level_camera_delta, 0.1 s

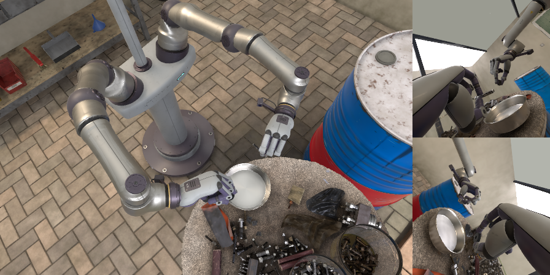R -4 717 185, 64 74 -19, 72 -50 48, 0, tips 16 33 136, 24 68 138, 5 32 79, -11 27 71. L 102 739 299, -35 56 -75, 18 82 54, 0, tips 17 -41 113, 24 -58 114, 6 -32 79, -11 -28 70. Camera 837, -8 89 46, 100 9 0

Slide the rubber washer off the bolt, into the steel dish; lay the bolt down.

R528512502483496507499t503513496i499487495m500500500r500500500 L517508500505494488500t501498498i500506496m500501501r500500500
